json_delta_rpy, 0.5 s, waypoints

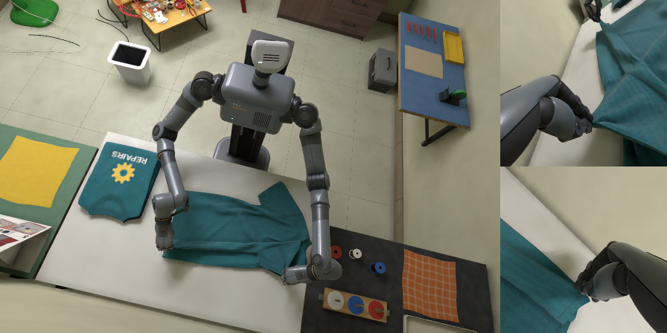R 700 -184 71, 18 5 -98, 95 26 18, 0, tips 14 49 122, 24 50 124, 6 54 128, -13 48 121. L 693 326 77, 7 -10 -99, -45 88 -12, 0, tips 15 -40 124, 24 -52 125, 6 -44 123, -13 -48 121. Base. Camera 793 24 1324, -40 3 -92, -24 96 13

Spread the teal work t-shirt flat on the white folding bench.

{"right": {"position": {"x": 24.5, "y": 0.2, "z": 19.6}, "rotation": {"roll": 0.0, "pitch": 0.0, "yaw": -1.0}, "thumb": {"thumb_x": 9.6, "thumb_y": 36.3, "thumb_z": -22.7}, "index": {"index_x": -1.9, "index_y": -22.2, "index_z": -12.4}, "middle": {"middle_x": 0.0, "middle_y": -19.8, "middle_z": -11.3}, "ring": {"ring_x": 0.0, "ring_y": 0.4, "ring_z": 0.0}}, "left": {"position": {"x": 19.3, "y": -8.5, "z": 34.6}, "rotation": {"roll": -4.0, "pitch": -2.1, "yaw": 7.5}, "thumb": {"thumb_x": 8.2, "thumb_y": -41.2, "thumb_z": -24.7}, "index": {"index_x": -2.0, "index_y": 28.3, "index_z": -15.2}, "middle": {"middle_x": 0.0, "middle_y": 8.6, "middle_z": -5.4}, "ring": {"ring_x": -0.5, "ring_y": 0.1, "ring_z": 0.0}}, "base": {"forward": -0.2, "left": 0.0, "turn_left": 0.0}}
